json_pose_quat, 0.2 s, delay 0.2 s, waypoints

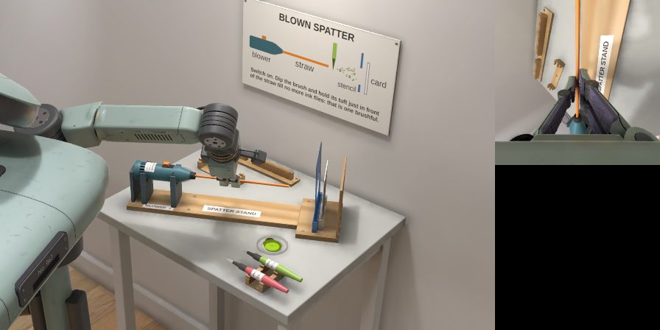R 723 -214 92, 58 6 -81, -81 -7 -58, 5. Base. Camera -648 -603 956, 84 21 -50, 26 -97 2
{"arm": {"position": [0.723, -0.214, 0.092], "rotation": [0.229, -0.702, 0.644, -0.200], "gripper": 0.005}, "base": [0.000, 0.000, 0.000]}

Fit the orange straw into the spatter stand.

{"arm": {"position": [0.722, -0.202, 0.092], "rotation": [0.229, -0.703, 0.643, -0.200]}}
